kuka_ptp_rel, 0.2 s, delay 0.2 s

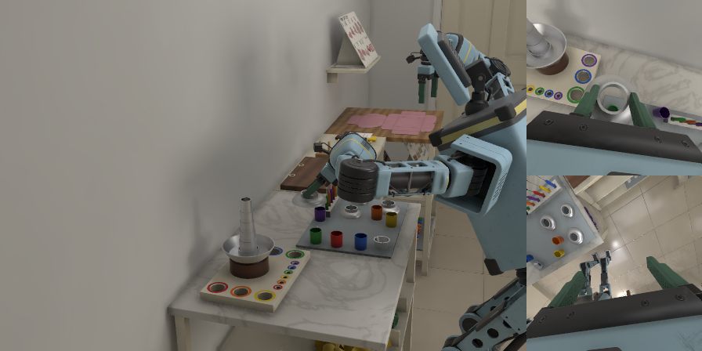R joints 160 58 -91 107 -56 115 -123, 386 -302 1197, 0 1 -100, 0 -100 -1, 110. L joints 131 61 -99 129 53 -85 88, 532 300 999, 66 21 -72, 30 -95 0, 53. Torso joints 391. Base. Camera -383 1779 1676, 56 -76 -34, -81 -58 -4

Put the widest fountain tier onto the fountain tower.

R: PTP_REL {A1 -0.12, A2 0.04, A3 -0.05, A4 0.08, A5 -0.06, A6 -0.09, A7 -0.02}
L: PTP_REL {A1 1.75, A2 3.97, A3 1.61, A4 -4.35, A5 3.10, A6 1.75, A7 -8.06}
L: GRIP(47.2)
